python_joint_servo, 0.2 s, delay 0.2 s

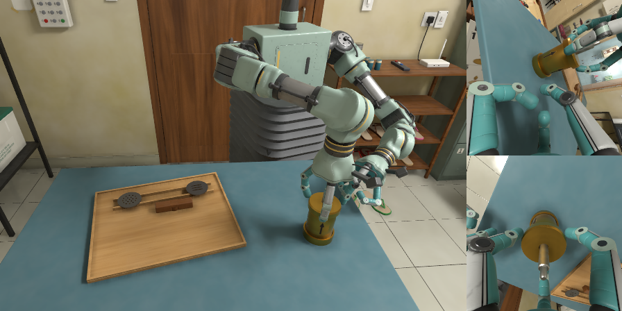R joints 105 23 -112 63 -100 100 -78, 621 -195 907, -2 0 -100, -13 -99 0, 76, tips 0 -46 146, 40 23 147, -40 23 146. L joints 50 22 -55 93 -115 46 -37, 577 -82 857, 32 -88 -34, 12 -32 94, 9, tips 0 0 147, 16 -9 108, -16 -10 109. Torso joints 266. Base. Camera 1060 -595 1402, -78 30 -55, 35 94 1
right.servo_j([1.839, 0.399, -1.960, 1.091, -1.751, 1.749, -1.361])
right.gripper.move(0.076)
right.move_thumb(0.000, -0.046, 0.146)
right.move_index(0.040, 0.023, 0.147)
right.move_middle(-0.040, 0.023, 0.146)
left.servo_j([0.870, 0.388, -0.952, 1.629, -2.003, 0.801, -0.649])
left.gripper.move(0.009)
left.move_thumb(0.000, 0.000, 0.147)
left.move_index(0.016, -0.009, 0.108)
left.move_middle(-0.016, -0.010, 0.109)
torso.move(0.266)
base.move(0.000, 0.000, 0.000)

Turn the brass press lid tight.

right.servo_j([1.836, 0.396, -1.962, 1.081, -1.748, 1.750, -1.393])
right.gripper.move(0.067)
right.move_thumb(0.000, -0.038, 0.145)
right.move_index(0.030, 0.017, 0.145)
right.move_middle(-0.031, 0.018, 0.145)
left.move_thumb(0.000, -0.001, 0.146)
left.move_index(0.016, -0.009, 0.109)
